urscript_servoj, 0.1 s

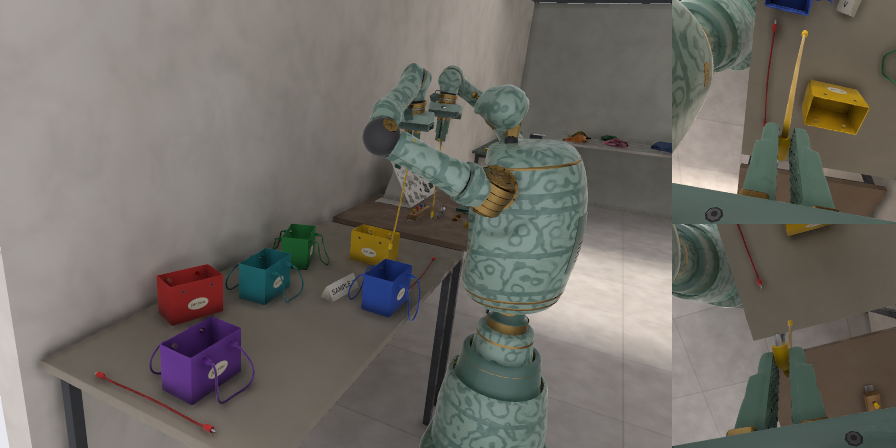R joints 139 61 -89 110 -106 140 97, 369 -274 433, 1 15 -99, 100 -4 0, 11. L joints 124 34 -68 112 -101 131 130, 338 104 433, -1 -15 -99, 100 -4 0, 11. Torso joints 303. Base. Camera -164 1529 688, 44 -84 -31, -88 -48 6
servoj([2.4197, 1.0702, -1.5493, 1.9163, -1.8549, 2.4376, 1.6877]) # right
rq_move(230) # right
servoj([2.1668, 0.5975, -1.1843, 1.9601, -1.7610, 2.2836, 2.2737]) # left
rq_move(230) # left
set_torso([0.303])
set_base([0.000, 0.000, 0.0000])

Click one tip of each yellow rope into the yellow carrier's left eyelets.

rq_move(254) # right
rq_move(254) # left
set_base([0.000, 0.000, -0.0002])
